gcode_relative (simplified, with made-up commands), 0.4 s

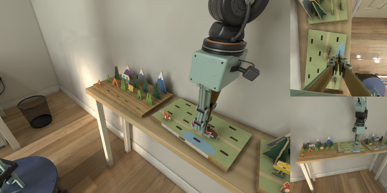R 948 149 850, 1 0 -100, -59 -80 0, 3. Camera 844 -232 1184, -18 82 -54, 98 21 0

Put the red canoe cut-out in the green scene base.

G91 G1 X-1.7 Y-0.2 Z-10.6 A0.0 B0.0 C0.0 S0.0
